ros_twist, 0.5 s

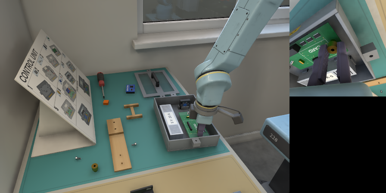R 448 -93 45, -1 0 -100, 42 91 0, 15. Base. Camera 739 308 495, -21 -80 -57, -97 25 1

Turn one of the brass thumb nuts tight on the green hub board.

twist: {linear: {x: -0.001, y: -0.003, z: 0.002}, angular: {x: 0.00, y: 0.00, z: 0.02}}
gripper: {position: 0.026}
cmd_vel: {linear: {x: 0.000, y: 0.000}, angular: {z: 0.000}}
